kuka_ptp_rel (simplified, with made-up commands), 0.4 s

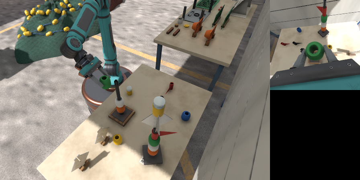R joints 86 -9 107 44 71 97, 243 -541 403, 67 -19 -72, -25 -97 2, 57. Camera 529 -1069 981, -15 64 -75, 98 19 -4

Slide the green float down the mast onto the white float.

PTP_REL {A1 -3.29, A2 -1.67, A3 1.73, A4 -0.19, A5 0.61, A6 0.88}
GRIP(52.5)
